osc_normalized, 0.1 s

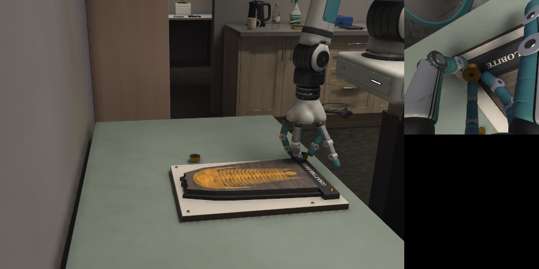R 347 134 900, -1 0 -100, 99 17 -1, 31, tips 0 -24 146, 100 -33 140, 15 18 147, -13 20 147, -90 -29 144. Base. Camera 778 1144 1332, -15 -93 -34, -99 16 1

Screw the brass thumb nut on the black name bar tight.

[0.000, -0.002, -0.001, 0.000, 0.002, 0.319, 0.69, 0.000, 0.019, 0.000, 0.057, -0.018, -0.052, -0.020, -0.022, 0.000, 0.014, -0.026, 0.000, -0.099, -0.037, -0.071, 0.000, 0.000, 0.000]
